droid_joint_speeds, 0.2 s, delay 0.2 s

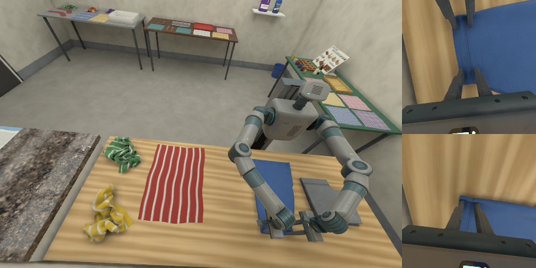R joints 99 33 -102 68 -74 81 -56, 745 -244 819, 0 14 -99, -100 1 0, 29. L joints 100 -4 -110 47 120 -71 -45, 746 -110 820, 1 -24 -97, -100 1 -1, 30. Torso joints 532. Base. Camera 885 -700 1752, -63 5 -77, -5 99 11

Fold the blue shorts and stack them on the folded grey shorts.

[0.01, 0.04, 0.00, 0.08, -0.02, -0.03, 0.04, 0.85, 0.02, 0.01, -0.01, 0.05, -0.01, -0.01, 0.05, 0.86, 0.000, 0.000, 0.000, 0.00]
